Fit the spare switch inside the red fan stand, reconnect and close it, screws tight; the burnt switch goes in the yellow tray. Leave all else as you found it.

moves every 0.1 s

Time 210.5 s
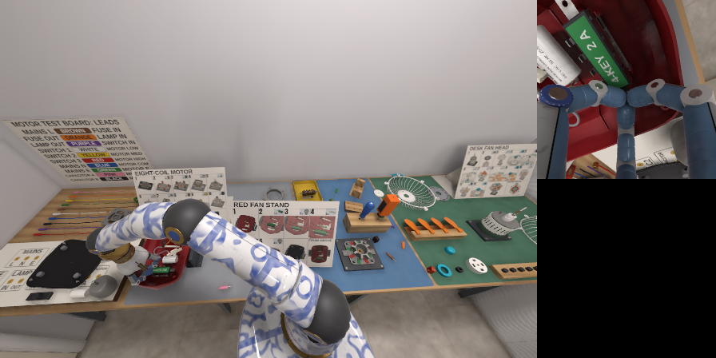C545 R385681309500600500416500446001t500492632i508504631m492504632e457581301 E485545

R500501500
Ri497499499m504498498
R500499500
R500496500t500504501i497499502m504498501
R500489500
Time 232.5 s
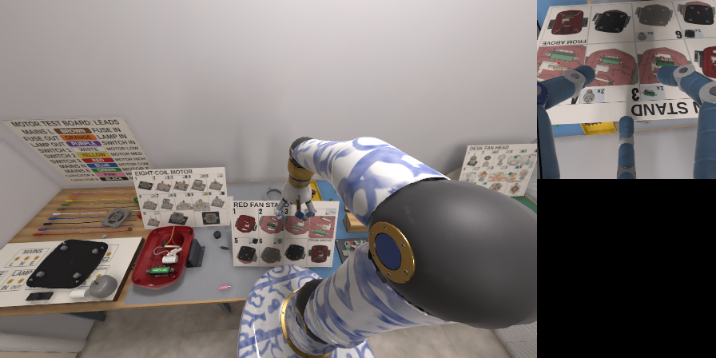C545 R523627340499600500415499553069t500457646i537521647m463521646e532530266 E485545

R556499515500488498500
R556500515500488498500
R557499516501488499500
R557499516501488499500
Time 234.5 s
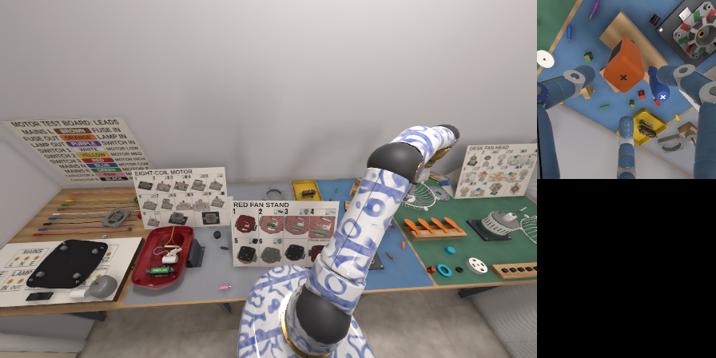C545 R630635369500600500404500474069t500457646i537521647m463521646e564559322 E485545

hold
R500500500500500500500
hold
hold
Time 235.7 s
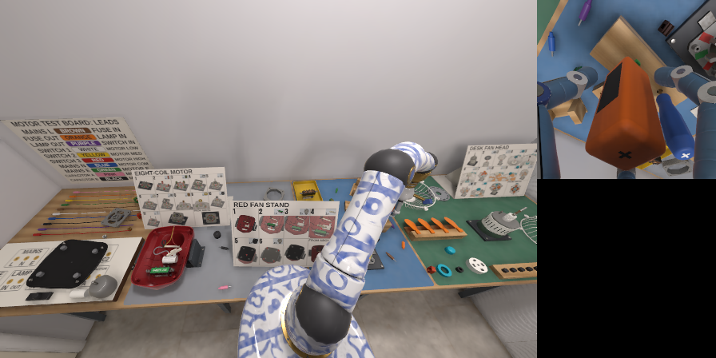C545 R631662368499600500404499473064t500459646i535520646m465520646e568567327 E485545

R500519500e506505500
R499510500e505501497
R500503500
hold
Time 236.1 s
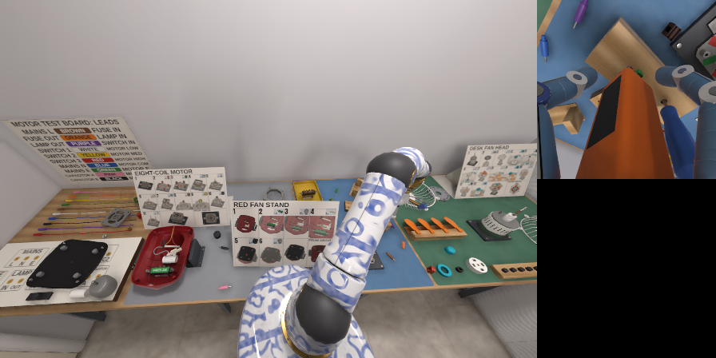C545 R630668368500600500404500473065t500459646i535520646m465520646e570569327 E485545

hold
Rt500504500i496498500
hold
Rt500504500
Rt500504500i496498500
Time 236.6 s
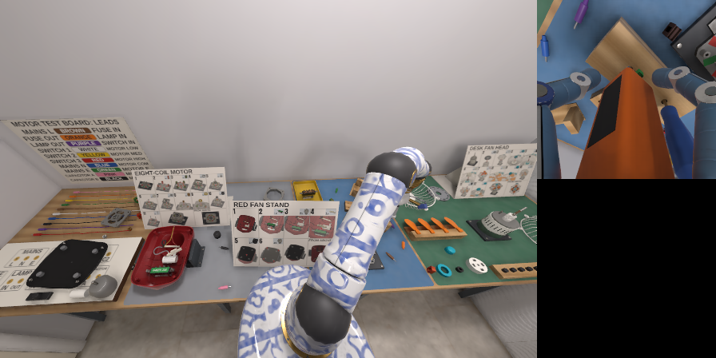C545 R631668368500600500404500473060t500463646i532518646m465520646e570569327 E485545

Rt500504500i496498500
Rt500504500i496498500
Rt500504500i496498500
Rt500504500i496498500
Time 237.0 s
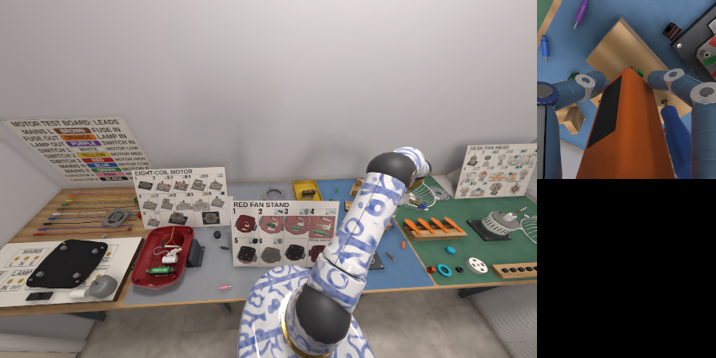C545 R631667368500600500404500473053t500468646i527516646m465520646e570569327 E485545

Rt500504500i496498500
Rt500504500i496498500
Rt500504500i496498500
Rt500504500i501500500
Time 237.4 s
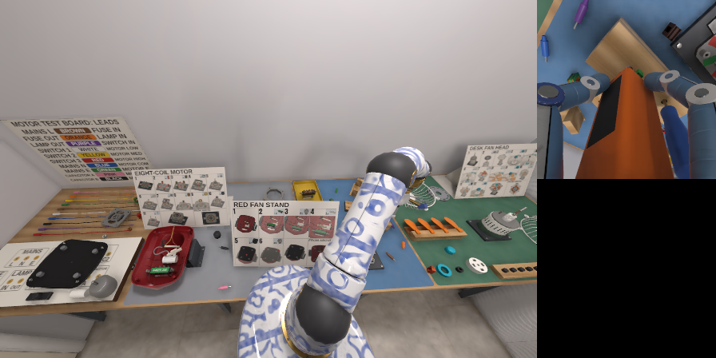C545 R631667368500600500404500473048t500473646i525514647m465520646e570569327 E485545

Rt500504500
Rt500504499i494496498m506497499
Rt500514494i479488491m521488494
Rt500524488i468482481m533482486
R500500500t500527485i466480477m532482484
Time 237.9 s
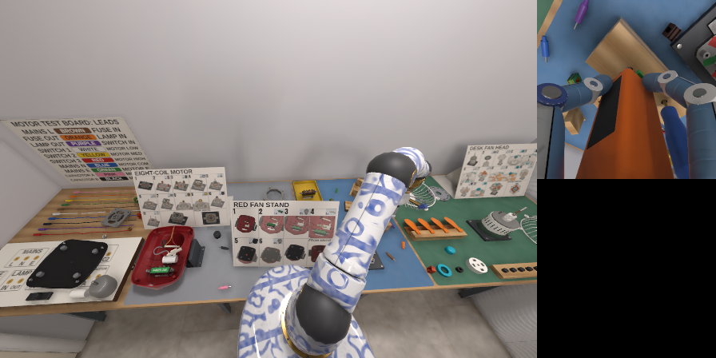C545 R631668368500600500404500473041t500476646i523513646m470517646e569569327 E485545

R500500500
Ri467482478m531482484
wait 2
R500497500
R500492500
R500481500
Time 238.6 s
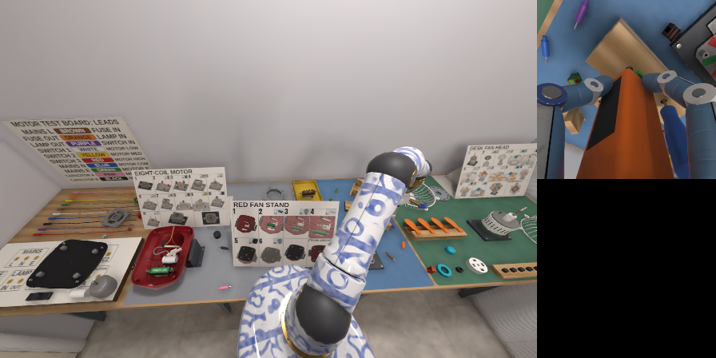C545 R631667368500600500404500473040t500476645i522512646m470517645e569568326 E485545

R499470500
R499457500
R499450499
R496446498500501500500
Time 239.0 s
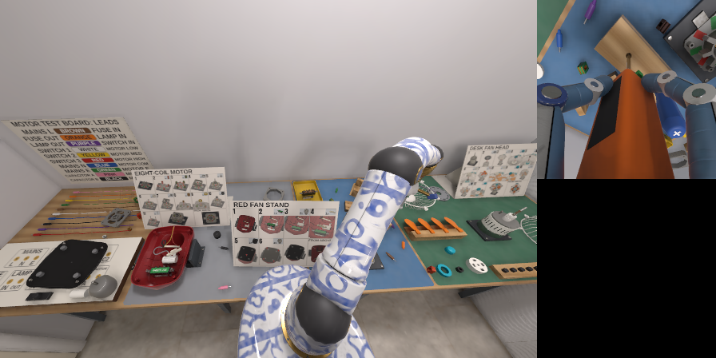C545 R630650368500600500404500473040t500476645i522512646m470517645e567562323 E485545

R491445497500502500500
R485446495500503501500
R481447494500504501500
R478449494499504501500i468481478m531481484e480480489
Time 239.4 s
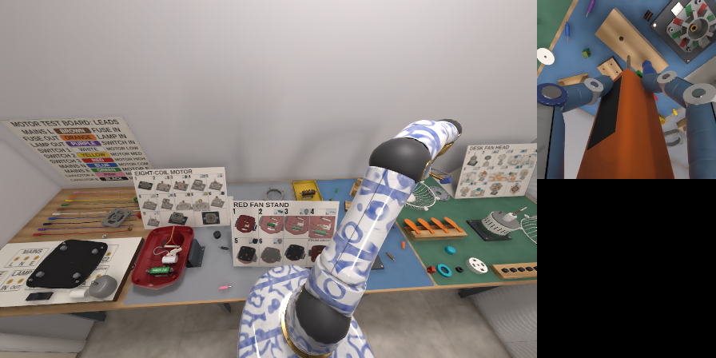C545 R625627367500600501403500478040t500476645i522512646m470517645e560552316 E485545

R474453493499505501500e478481488
R467462492500505500500
R459469489500504500500
R453475487499504501500
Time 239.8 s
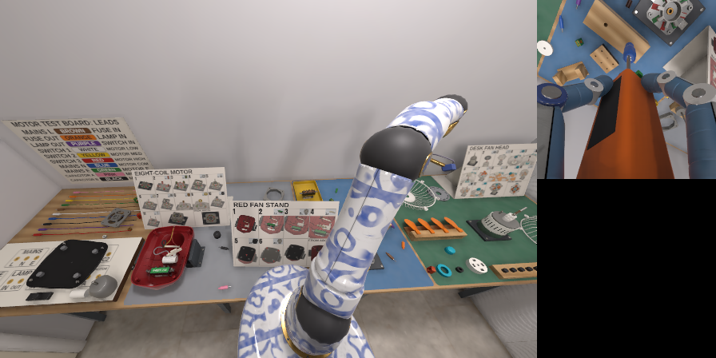C545 R611610363501600501401501484040t500476645i522512646m469517645e549543308 E485545

R450480486499505501500
R449481486499505501500
R448480486499505501500
R449482486499504501500
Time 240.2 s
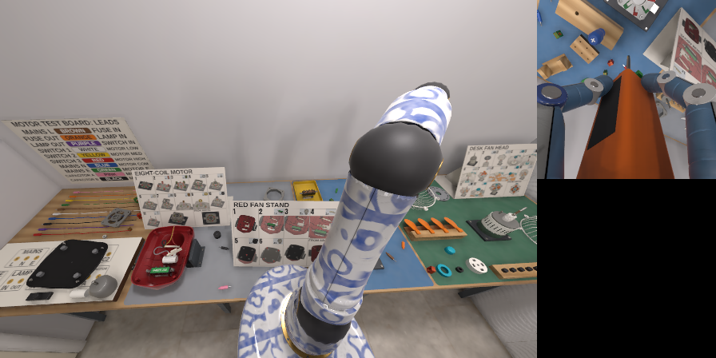C545 R590602358501600500400501491040t500476645i522512646m469517645e537534294 E485545

R449484486500504501500
R447488486500505501500
R446492486499505501500
R446496486499504501500
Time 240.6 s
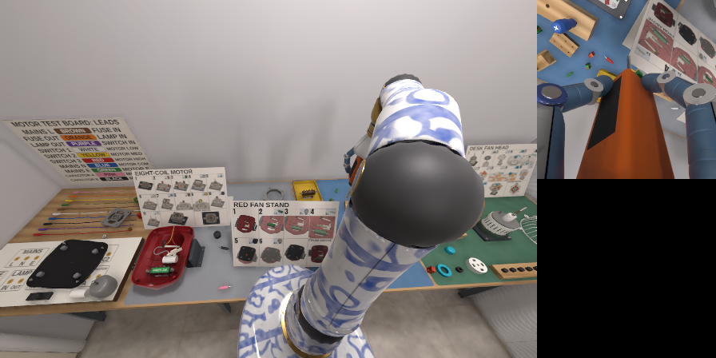C545 R567597352501600501400501498040t500476645i522512646m469517645e532530277 E485545

R446499486499504501500
R446499485499505501500
R446499486499505502500
R446501486499504501500t500525487m530480484
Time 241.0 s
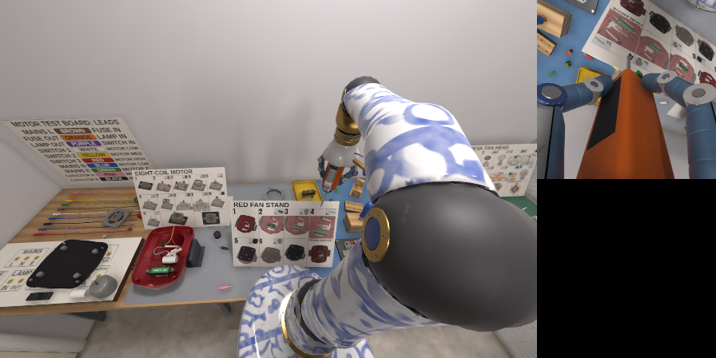C545 R544596346501600500400501505040t500476645i522512646m469517645e530530264 E485545

R446503486500504501500
R446507486500504501500
R447512486499504501500
R447515487499505501500
